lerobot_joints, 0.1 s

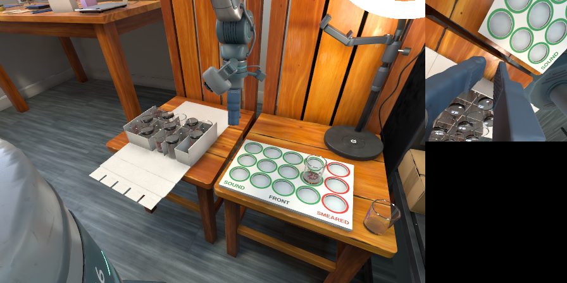R joints -36 69 75 -3 43 -106, 533 350 532, -9 -10 -99, -59 -80 13, 17. Torso joints 32. Base. Camera 249 -139 901, 31 72 -62, 90 -44 -7
{"j1.pos": -35.7, "j2.pos": 69.4, "j3.pos": 75.3, "j4.pos": -3.0, "j5.pos": 42.6, "j6.pos": -105.7, "grip.pos": 19, "t1.pos": 32.1, "forward.pos": 0.0, "left.pos": 0.0, "turn_left.pos": 0.0}

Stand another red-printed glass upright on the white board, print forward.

{"j1.pos": -41.2, "j2.pos": 70.6, "j3.pos": 73.4, "j4.pos": -2.0, "j5.pos": 42.3, "j6.pos": -103.5, "grip.pos": 23, "t1.pos": 32.0, "forward.pos": 0.0, "left.pos": 0.0, "turn_left.pos": 0.0}
